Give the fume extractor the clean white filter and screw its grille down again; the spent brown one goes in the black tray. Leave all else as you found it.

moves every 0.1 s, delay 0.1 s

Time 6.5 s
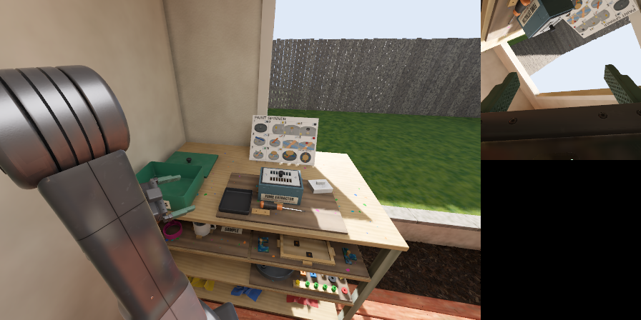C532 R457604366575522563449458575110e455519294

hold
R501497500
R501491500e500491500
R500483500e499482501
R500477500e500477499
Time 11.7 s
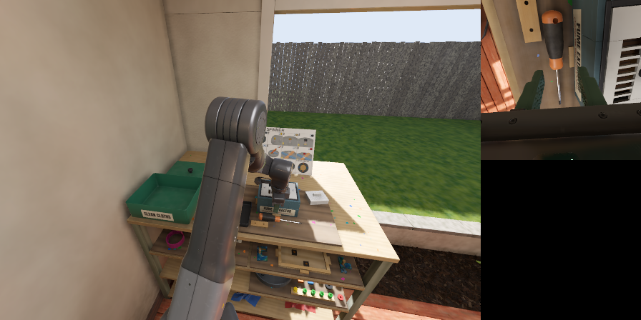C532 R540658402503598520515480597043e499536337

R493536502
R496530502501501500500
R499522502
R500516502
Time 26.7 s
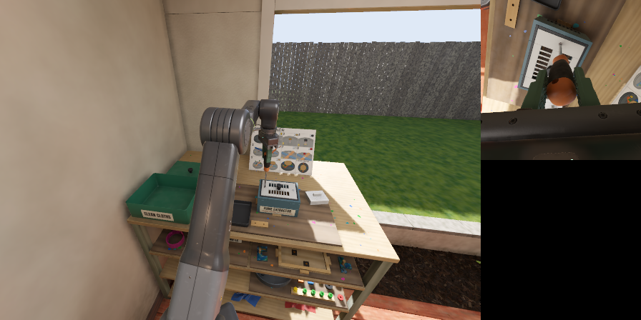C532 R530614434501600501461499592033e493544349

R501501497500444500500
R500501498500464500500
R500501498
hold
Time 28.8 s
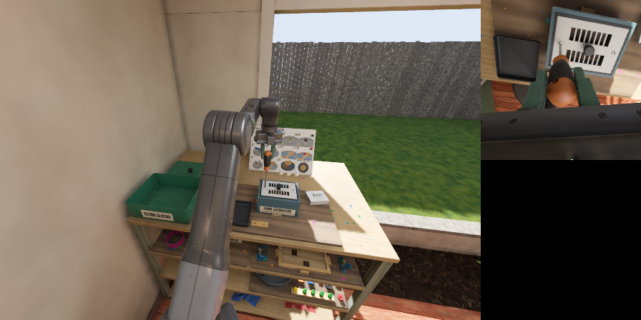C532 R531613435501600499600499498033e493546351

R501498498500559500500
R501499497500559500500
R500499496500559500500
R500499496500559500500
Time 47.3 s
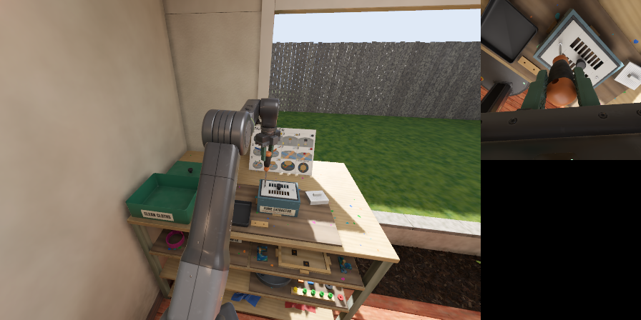C532 R531614435501600500572499570033e493545350

R499501496500440500500
R500501496500440500500
R500501496500441500500
R501501496500441500500
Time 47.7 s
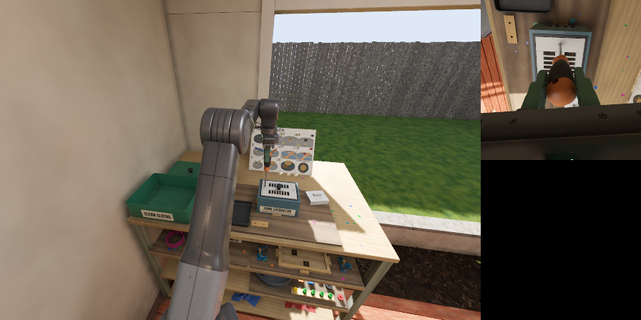C532 R530614434501600501492499600033e493544349

R501501497500440500500
R501501497500444500500
R501498498501465500500
R500494498501491500500
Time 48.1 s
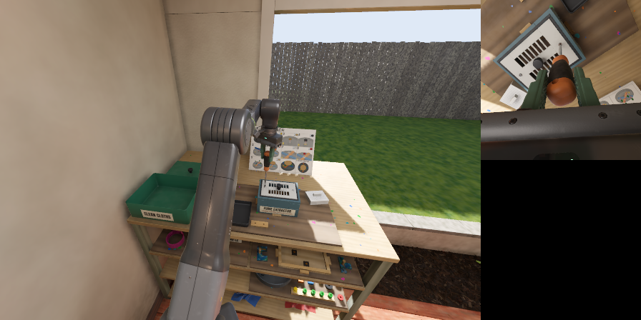C532 R531614433500600501420499560033e493543348

R499494499500521500500
R498496500500545499500
R498499500500556499500
R498499500500559500500
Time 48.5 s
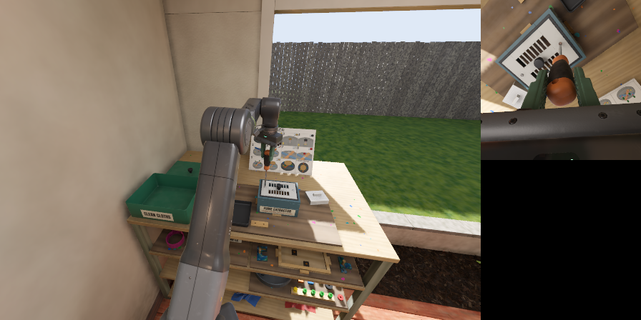C532 R530612433500600501435499576033e493543348

R499498501500559500500
R500498501500559500500
R500499501500559500500
R501499500500559500500
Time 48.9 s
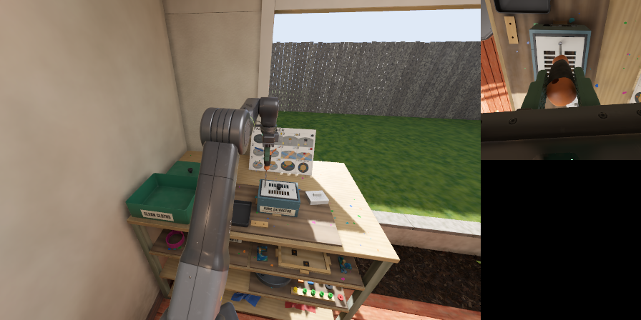C532 R530612434501600500517499599033e492544349

R501499500500559499500
R501499500500559499500
R501499499500559500500
R502499499500559500500
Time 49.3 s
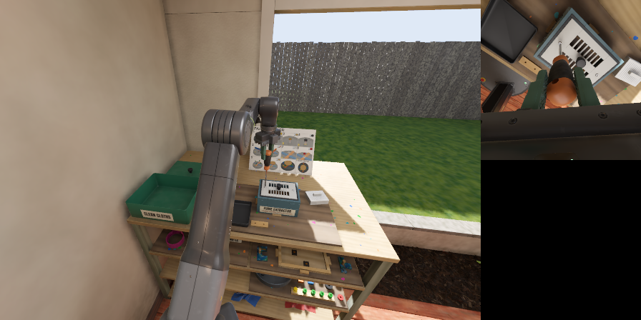C532 R531612435502600499586499550033e493545351

R502498498500559500500
R502498498501558500500
R502498497501558500500
R501499497500559500500
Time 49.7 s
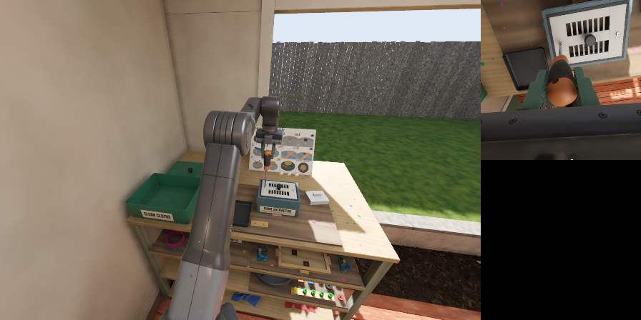C532 R532612435500600498594499467033e494546351

R500499497500559500500
R500499497500559500500
R500498496500559500500
R500499496500559500500
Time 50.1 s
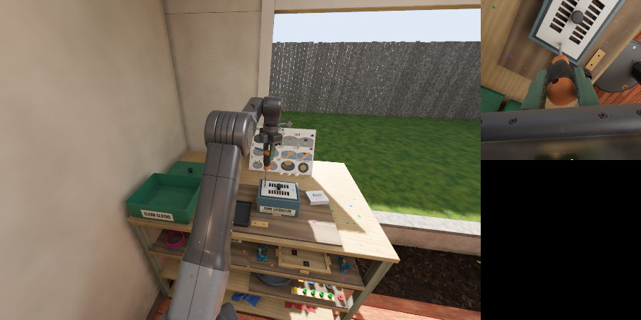C532 R532612434499600498535499406033e494546351

R499499497500559500500
R498499497500555500500
R499502497500535500500
R499505498500509500500
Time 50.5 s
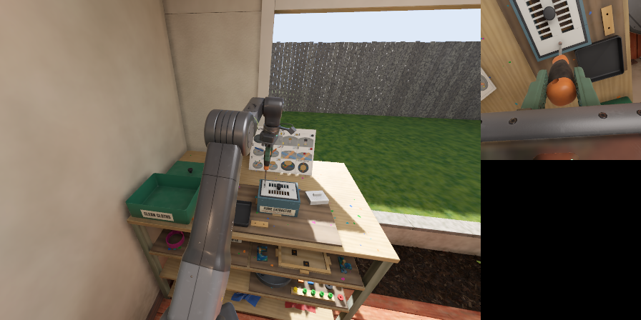C532 R532612433498600499453498412033e494545350

R500505499500478500500
R500502500500454500500
R500501501500443500500
R499501501500440500500
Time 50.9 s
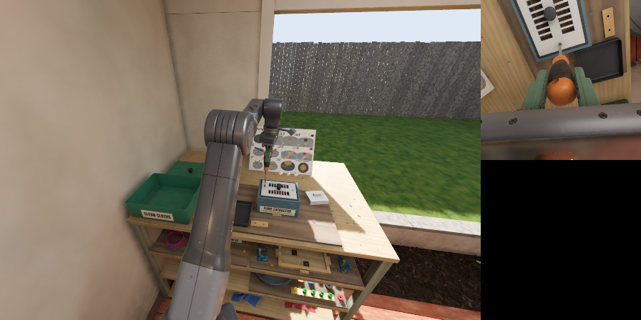C532 R532614434498600499473499404033e494545350

R499501501500440500500
R498501501500440500500
R498501500500440500500
R498501500500440500500
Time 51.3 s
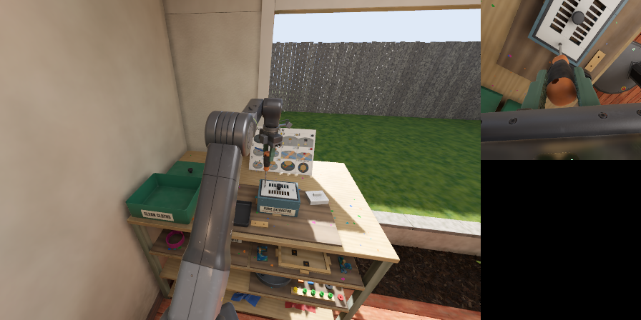C532 R532614434499600498547499412033e494547352

R498501499500440500500
R497501499500440500500
R497501498500440500500
R497501498500440500500
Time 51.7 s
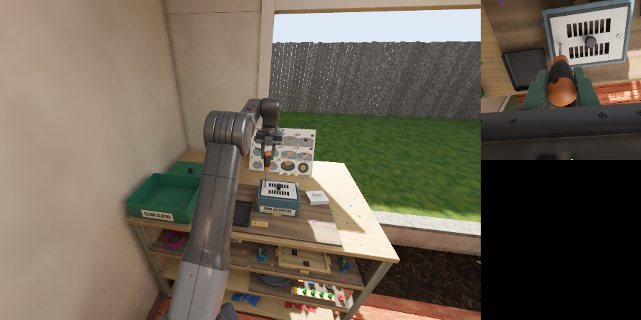C532 R532614435501600499599499490033e493546351

R498501498500440500500
R498501497500440500500
R498501497500440500500
R498501497500440500500
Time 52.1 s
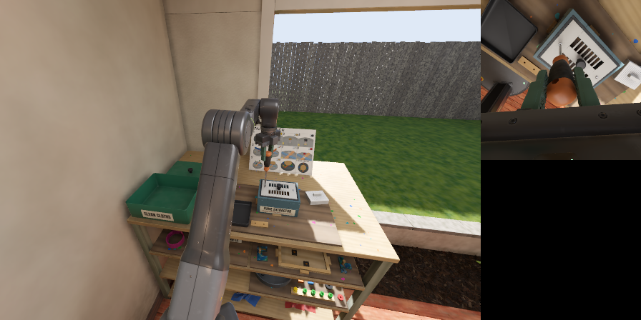C532 R531614435501600500572499570033e493545350

R499501496500440500500
R499501496500440500500
R500501496500440500500
R500501496500440500500
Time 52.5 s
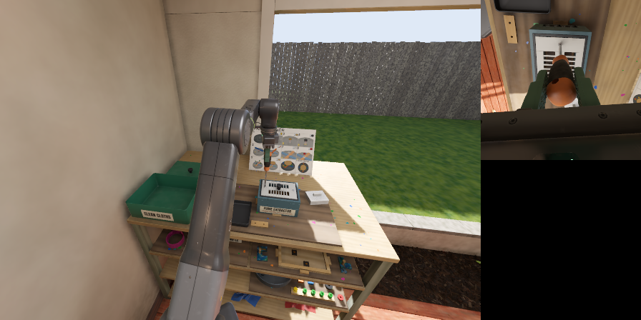C532 R530613434501600501492499600033e492544349

R501501496500440500500
R501501497500444500500
R501501498500465500500
R500502498500486500500
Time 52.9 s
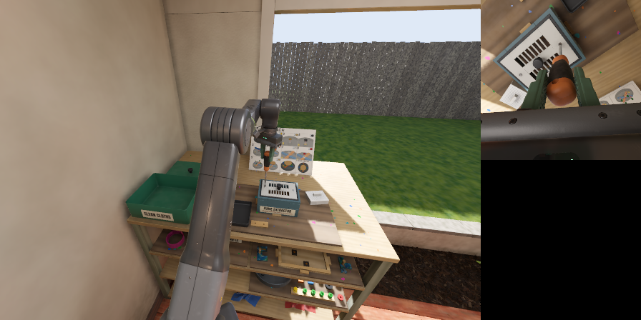C532 R531613433500600501420499560033e493543348

hold
hold
R500498499
R500495499500504500500
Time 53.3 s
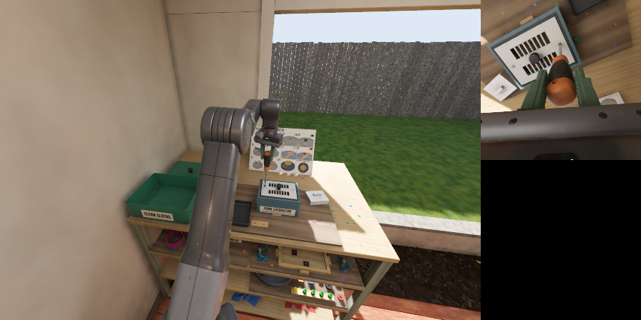C532 R531613433500600502413499550033e493543348

R499494499500524500500
R498495499501546500500
R498498500500556500500
R498499501500558500500
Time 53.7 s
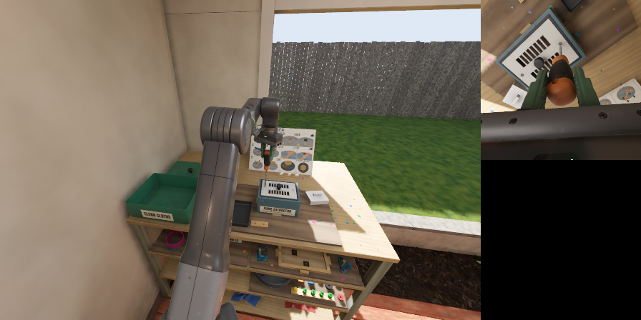C532 R530612433500600502436499576033e493543348

R499499501500559500500
R500498501500559499500
R500499500500559500500
R500499500500559500500
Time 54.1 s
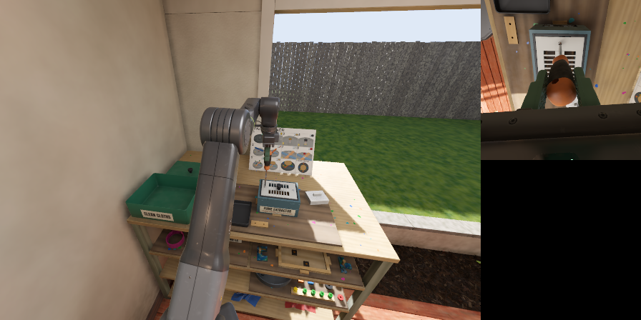C532 R530612434502600501517499599033e492544349

R501498500500559500500
R502499500500559500500
R502500500500559500500
R502499499500559500500
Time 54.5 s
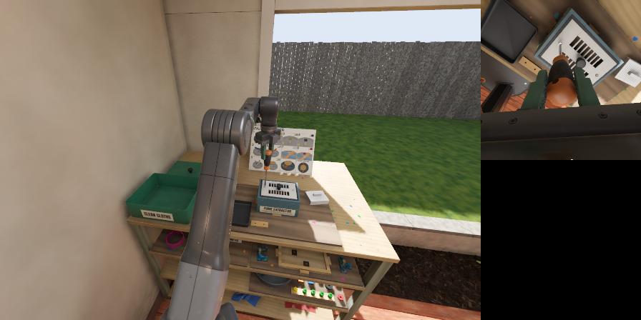C532 R531612435502600500580499560033e493545350

R501498498500559500500
R501498498500559500500
R502499498500559500500
R502499497500559500500
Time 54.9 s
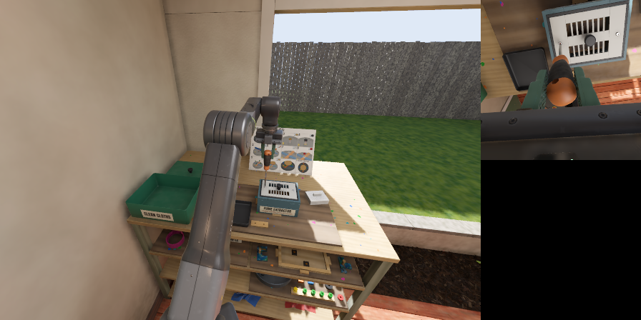C532 R532612435501600498594499466033e494546351

R501499496500559500500
R500498496500559500500
R499498497500559500500
R499499497500559500500
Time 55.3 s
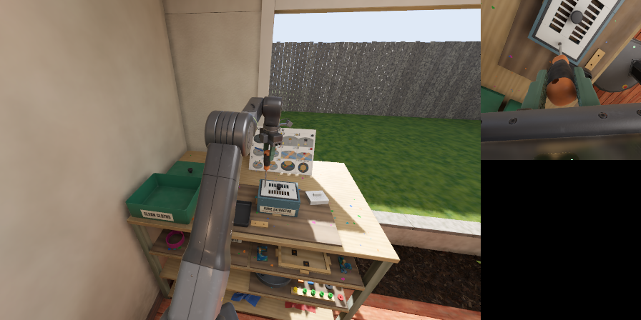C532 R533612434499600498535499406033e494546351

R499499496500559500500
R499499496500555499500
R499502497500534499500
R499506498500508500500
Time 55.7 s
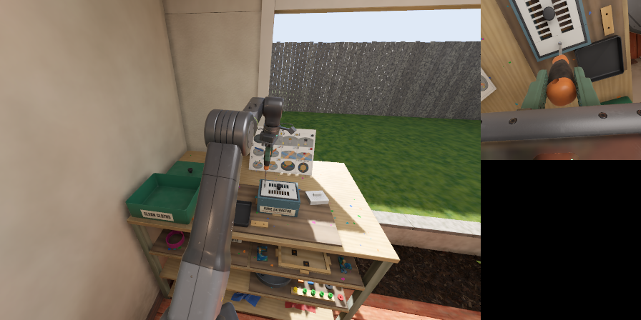C532 R532612433498600499461498408033e494545350

R500505499500478500500
R500502500500454500500
R500502501500443500500
R500502501500441500500
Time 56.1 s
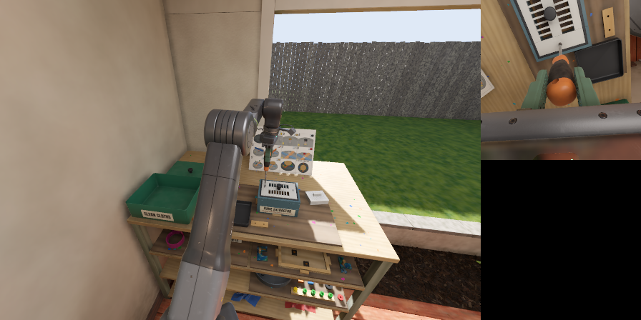C532 R532613434498600499473499404033e494545350

R499502501500440500500
R498502501500440500500
R498502501500440500500
R498502500500440500500
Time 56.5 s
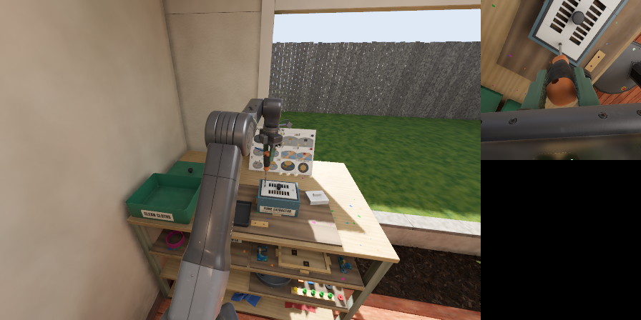C532 R532613435499600498556499417033e494546351

R497502499500440500500
R497502499500440500500
R497502499500440500500
R497502498500440500500
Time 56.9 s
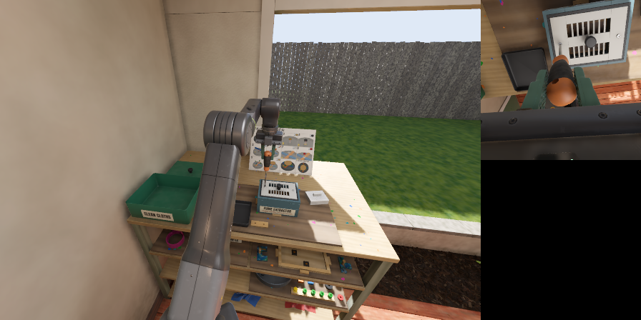C532 R532613435501600499599499490033e494546351

R497502498500440500500
R498502497500440500500
R498502497500440500500
R499502496500440500500
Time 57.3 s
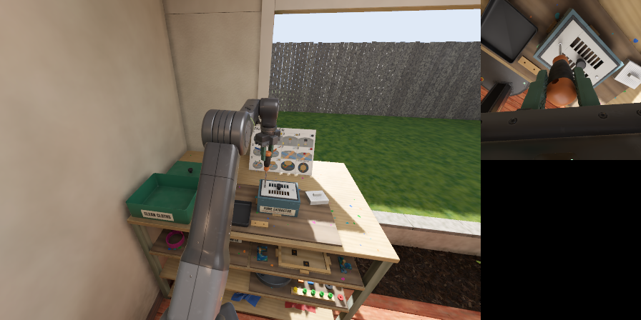C532 R531613435502600500572499570033e493545350

R499502496500440500500
R499502496500440500500
R500502496500440500500
R500502497500440500500
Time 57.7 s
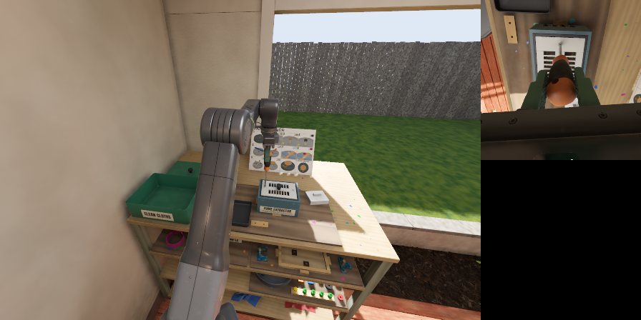C532 R530613434501600501493499600033e493544349

R501502497500440500500
R501501497500444500500
R500498497500464500500
R500495498500490500500
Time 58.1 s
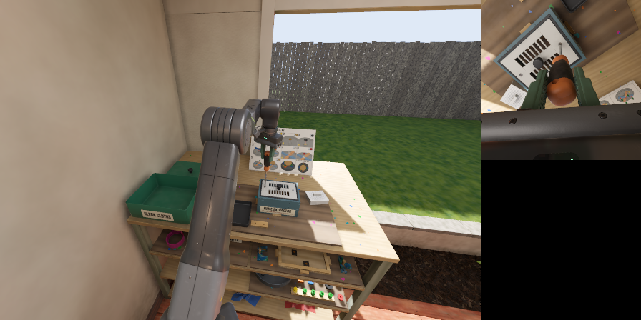C532 R531613433500600501420499560033e493543348

R499494499500520500500
R498496500501544500500
R498498500500555500500
R498498500500557500500
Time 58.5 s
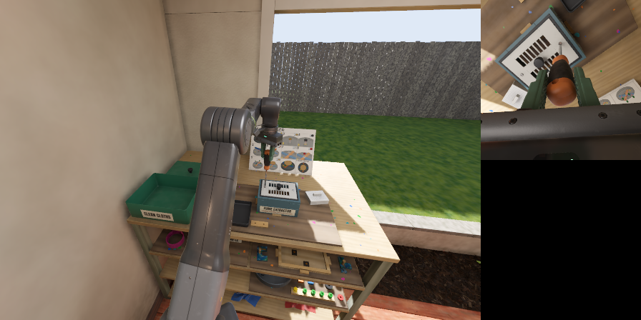C532 R530612433500600502435499576033e493543348

R499499501500557500500
R500499501500557500500
R500499501500558500500
R500499500500554499500
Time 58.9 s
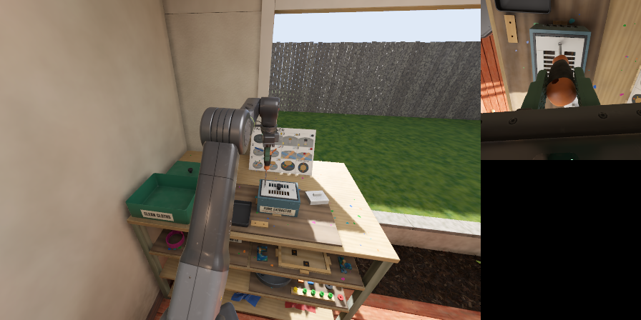C532 R530612434501600501513499599033e493544349

R500502499500534499500
R500505499500508500500
R499505498500478501500
R499502497500456500500
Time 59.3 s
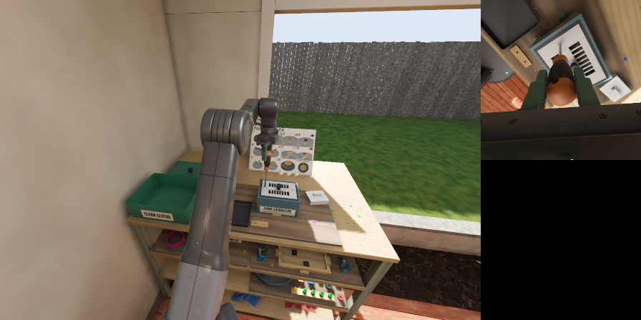C532 R530613435502600500559499581033e493545350

R499502496500445500500
R499502496500442500500
R500502496500441500500
R500502496500442500500
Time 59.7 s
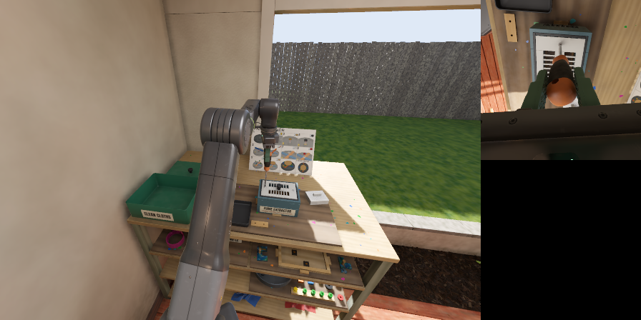C532 R530613434501600501490499600033e493544349

R501502497500442500500
R501502497500445500500
R501502498500465500500
R500502498500487500500
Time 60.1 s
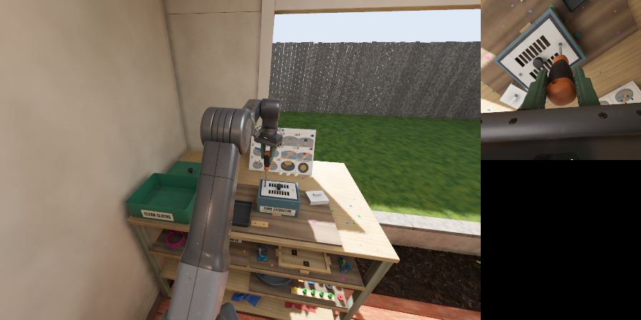C532 R531613433500600501420499560033e493543348

hold
hold
R499496499
R500490499500502500500
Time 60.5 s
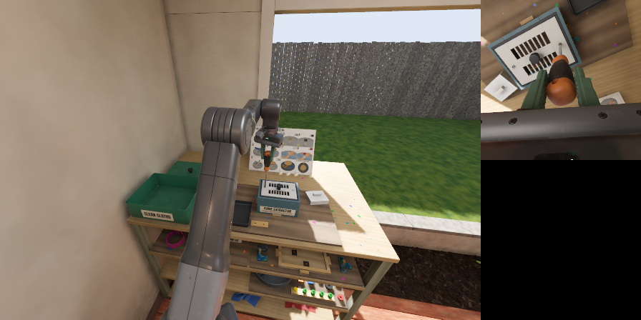C532 R531613433500600502414499550033e493543348

R503483498500518500500
R506481497500537500500
R509486498500550501500
R511492498500556501500
